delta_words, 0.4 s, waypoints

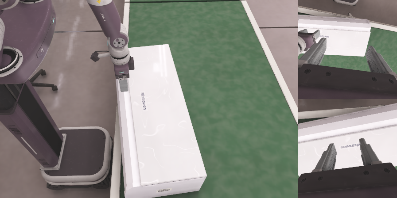R -105 704 617, -1 100 0, -14 0 99, 56. L -177 478 794, 0 100 0, -2 0 100, 94. Camera 1027, -1 80 60, 100 1 0

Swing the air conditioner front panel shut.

done
